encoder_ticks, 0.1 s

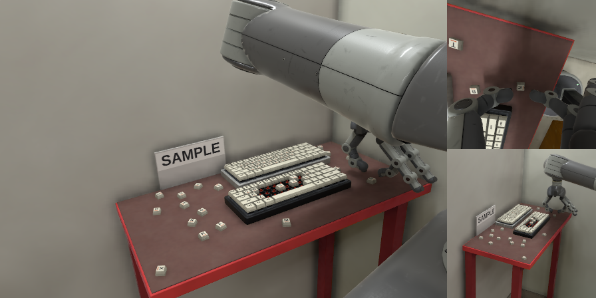R joints 2 78 -75 94 50 89 63, 446 -436 29, -5 0 -100, -100 3 5, 29, tips 0 -27 158, 30 125 157, 0 25 160, -30 125 157. Torso joints 744. Camera 44 319 443, 75 -55 -38, -61 -79 -8
2073,2937,1189,3113,2613,3063,2769,29,0,-27,158,30,125,157,0,25,160,-30,125,157,744

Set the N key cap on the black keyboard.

2074,2945,1194,3111,2623,3057,2772,19,0,-19,157,30,124,157,0,17,160,-30,125,157,744
